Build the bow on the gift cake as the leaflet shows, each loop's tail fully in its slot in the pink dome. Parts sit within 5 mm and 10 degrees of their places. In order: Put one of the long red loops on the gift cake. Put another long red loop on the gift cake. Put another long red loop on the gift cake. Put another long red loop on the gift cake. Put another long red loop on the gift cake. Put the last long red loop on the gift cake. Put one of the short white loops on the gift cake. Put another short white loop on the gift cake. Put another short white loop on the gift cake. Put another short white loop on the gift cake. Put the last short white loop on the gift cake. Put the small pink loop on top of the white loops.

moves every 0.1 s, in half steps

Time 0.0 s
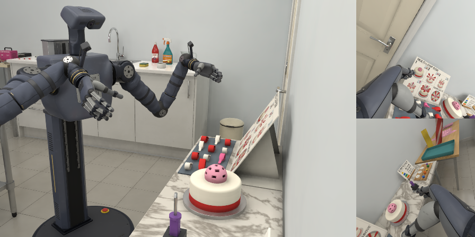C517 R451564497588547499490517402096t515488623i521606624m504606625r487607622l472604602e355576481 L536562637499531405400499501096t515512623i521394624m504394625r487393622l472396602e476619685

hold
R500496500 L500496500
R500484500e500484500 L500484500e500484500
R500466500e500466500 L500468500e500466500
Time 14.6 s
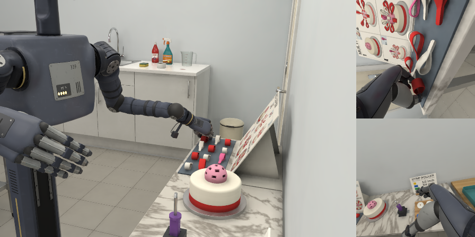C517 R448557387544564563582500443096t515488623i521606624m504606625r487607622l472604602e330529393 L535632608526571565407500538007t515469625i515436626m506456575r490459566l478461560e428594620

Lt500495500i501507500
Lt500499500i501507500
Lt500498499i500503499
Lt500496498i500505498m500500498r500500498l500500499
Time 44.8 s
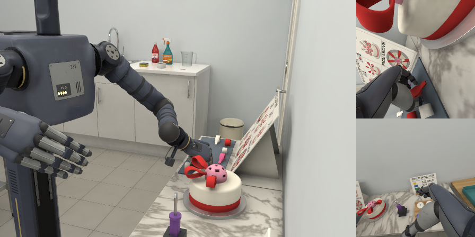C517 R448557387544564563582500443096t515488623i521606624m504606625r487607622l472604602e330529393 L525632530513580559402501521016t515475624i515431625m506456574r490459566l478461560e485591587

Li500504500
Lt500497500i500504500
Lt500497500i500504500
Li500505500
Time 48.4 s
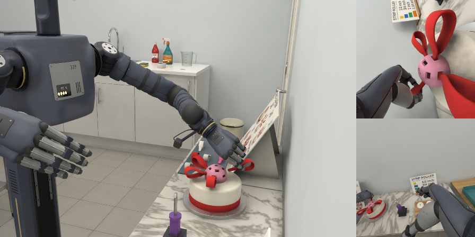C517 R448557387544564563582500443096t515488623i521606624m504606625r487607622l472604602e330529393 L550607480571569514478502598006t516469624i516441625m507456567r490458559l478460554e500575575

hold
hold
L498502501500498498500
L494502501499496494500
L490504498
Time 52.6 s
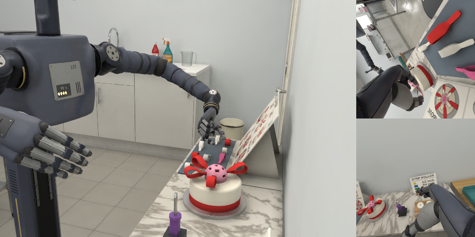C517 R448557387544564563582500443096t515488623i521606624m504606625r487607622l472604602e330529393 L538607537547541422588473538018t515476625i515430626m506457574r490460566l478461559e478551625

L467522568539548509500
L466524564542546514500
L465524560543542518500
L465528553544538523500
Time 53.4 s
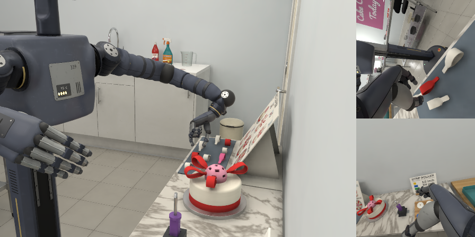C517 R448557387544564563582500443096t515488623i521606624m504606625r487607622l472604602e330529393 L522621560490585448597497477018t515476625i515430626m506457574r490460566l478461559e487557616

L492528506514508510500
L496518501
hold
hold
hold
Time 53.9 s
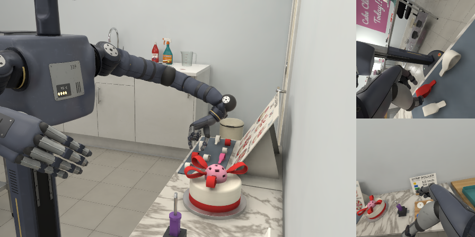C517 R448557387544564563582500443096t515488623i521606624m504606625r487607622l472604602e330529393 L522624560487587452597500474018t515476625i515430626m506457574r490460566l478461559e488560613

hold
hold
hold
L500500498
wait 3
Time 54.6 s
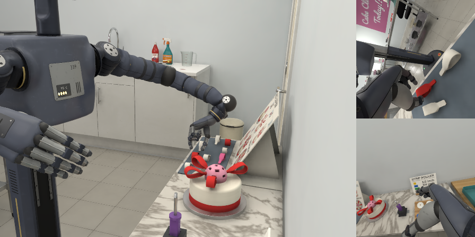C517 R448557387544564563582500443096t515488623i521606624m504606625r487607622l472604602e330529393 L522624560487587452597500475018t515476625i515430626m506457574r490460566l478461559e489560613

L500518502
L500536502500502500500
L500538502
L500528500
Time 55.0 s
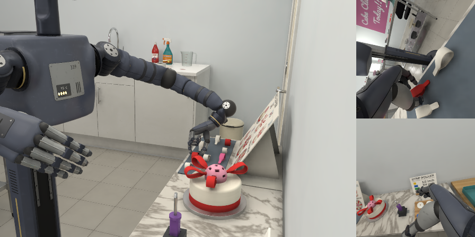C517 R448557387544564563582500443096t515488623i521606624m504606625r487607622l472604602e330529393 L522630560486586452596500474018t515476625i515430626m506457574r490460566l478461559e489562611

L500514500
hold
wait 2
Lt500495500i500505500
Lt500494500i500506500
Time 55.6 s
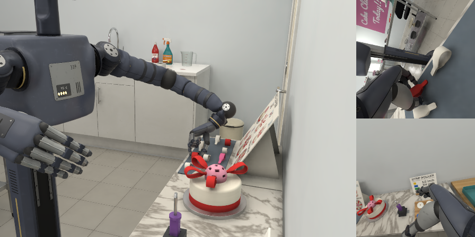C517 R448557387544564563582500443096t515488623i521606624m504606625r487607622l472604602e330529393 L522632560487587452596500474017t515476625i515430626m506457574r490460566l478461559e489563611

Lt500494500i500506500
Lt500495500i500506500
Lt500495500i500506500
Lt500495500i501506500
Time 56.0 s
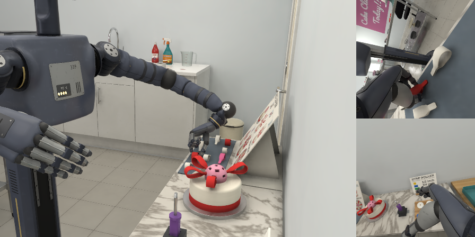C517 R448557387544564563582500443096t515488623i521606624m504606625r487607622l472604602e330529393 L522631560487587452596500474007t515469625i515437626m506457574r490460566l478461559e489563611

Lt500497499i500504499
Lt501493497i501507497m500500498r500500498l501500499
Lt501492497i501508497m500500497r500500497l501500497
L500492500t500491498i501508498
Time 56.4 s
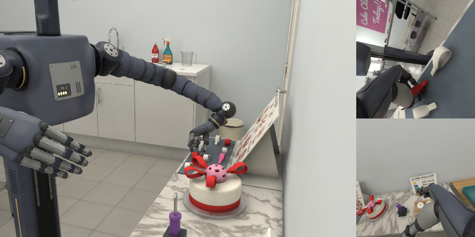C517 R448557387544564563582500443096t515488623i521606624m504606625r487607622l472604602e330529393 L522631560487587452596500474005t515468624i516440625m506456573r490460565l479461558e489563611

L500482500m500500497r500500497
L500468500m500500497r500500497l501500498
L500462500t501492498m500500497l501499498
L500466500m500500497r500500497l500499498
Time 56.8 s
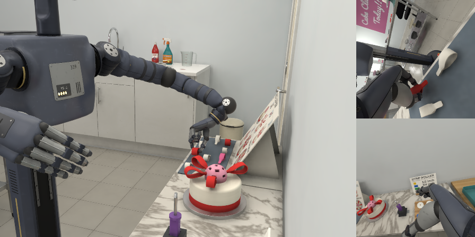C517 R448557387544564563582500443096t515488623i521606624m504606625r487607622l472604602e330529393 L522626560487587452596500474005t515468625i515440626m506456569r490460561l479461555e489561613

L500476500
L500488500m500500497r500499498l500499498
hold
hold
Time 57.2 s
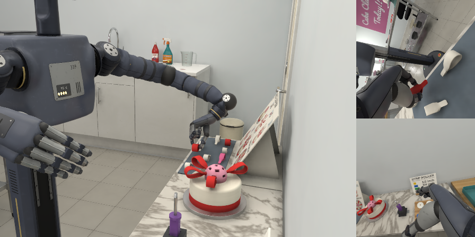C517 R448557387544564563582500443096t515488623i521606624m504606625r487607622l472604602e330529393 L522622560487587452596500474005t515468624i515440626m506456566r490460559l479459553e488559613

L501490496496496499500m500499498r500499499
L502480490492492498500
L504478484484482496500
L503484480475472494500r499499499l500500499
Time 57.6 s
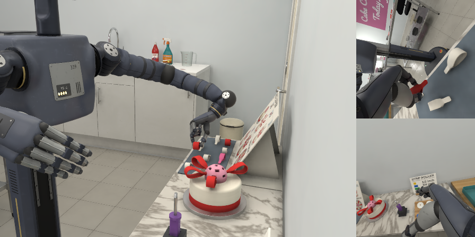C517 R448557387544564563582500443096t515488623i521606624m504606625r487607622l472604602e330529393 L522619558491584446598497480005t515468624i515440626m506455564r490459558l479459553e487558615

L504488474466460494500
L505492468463452500500
L508492465464448506500
L509494463465446510500
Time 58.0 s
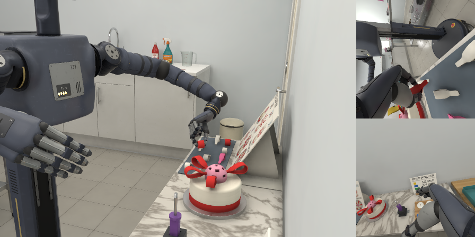C517 R448557387544564563582500443096t515488623i521606624m504606625r487607622l472604602e330529393 L524617551513568428599496514005t515468624i515440626m506455564r490458557l478459552e481554623

L509494463468446513500
L509496463471446518500
L509494461474446523500
L509494461477446527500
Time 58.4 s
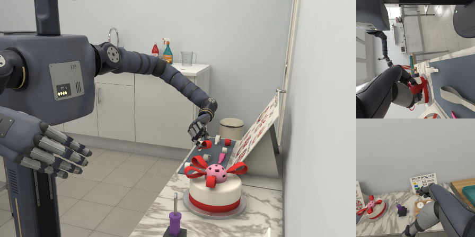C517 R448557387544564563582500443096t515488623i521606624m504606625r487607622l472604602e330529393 L527615542535556425585515550005t515468624i515440626m506455564r490458557l478459552e477551627

L508492459481448530500
L508492459482448533500
L510490459486448534500
L510490457490448535500
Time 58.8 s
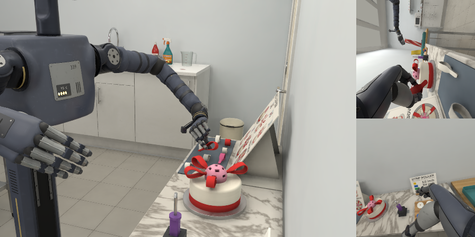C517 R448557387544564563582500443096t515488623i521606624m504606625r487607622l472604602e330529393 L530613534549557434554540574005t515468624i515440626m506455564r490458557l478459552e475550628

L510490457494448535500
L510490457498448536500
L509490463500456533500
L505492468502464527500
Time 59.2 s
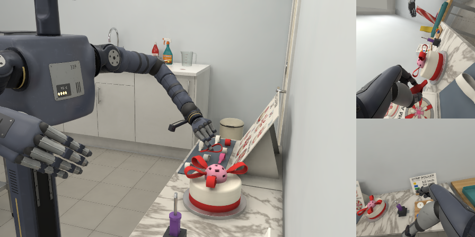C517 R448557387544564563582500443096t515488623i521606624m504606625r487607622l472604602e330529393 L532612526553569451513550585005t515468624i515440626m506455564r490458557l478459552e474552628

L505492468503466523500
L504494466505466524500
L507492469509462525500
L512490468511456525500e464646436
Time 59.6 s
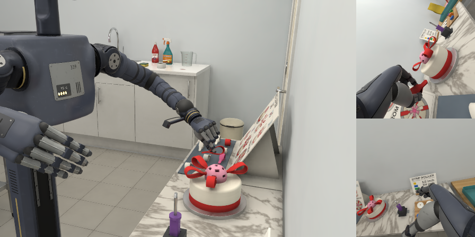C517 R448557387544564563582500443096t515488623i521606624m504606625r487607622l472604602e330529393 L533611519550580467482546587005t515468624i515440626m506455564r490458557l478459552e467573625

L513488462514450526500
L514486456519448525500
L513486452522446522500
L513488452526446519500
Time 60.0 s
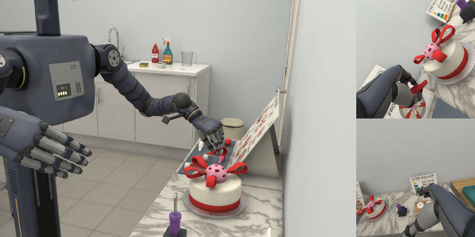C517 R448557387544564563582500443096t515488623i521606624m504606625r487607622l472604602e330529393 L536609512541591495443529577005t515468624i515440626m506455564r490458557l478459552e469597601

L512488451530446513500
L512490451533446508500
L510492449536446504500
L508494450537448499500
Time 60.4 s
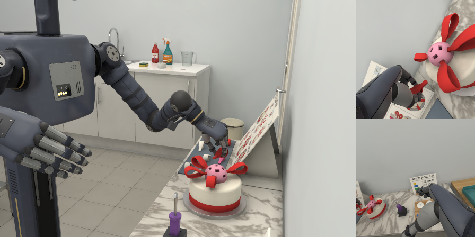C517 R448557387544564563582500443096t515488623i521606624m504606625r487607622l472604602e330529393 L537607503528591530415509553005t515468624i515440626m506455564r490458557l478459552e480601569

L506496456536456494500
L504498464530466493500
L501502471520478494500
L499504477511488496500
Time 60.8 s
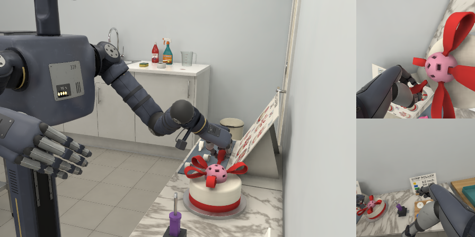C517 R448557387544564563582500443096t515488623i521606624m504606625r487607622l472604602e330529393 L537607496520581554405503530005t515468624i515440626m506455564r490458557l478459552e484597549

hold
hold
hold
L500500500t502492498
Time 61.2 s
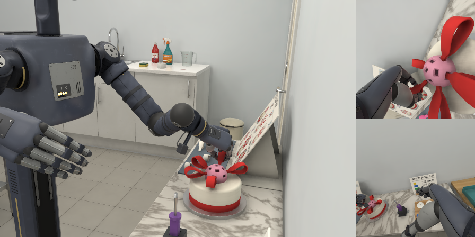C517 R448557387544564563582500443096t515488623i521606624m504606625r487607622l472604602e330529393 L537607495519580556404503528005t515468624i515440626m506455564r490458557l478459552e484596546

L499500498
L497502495502500500500
L498502491
L496504489
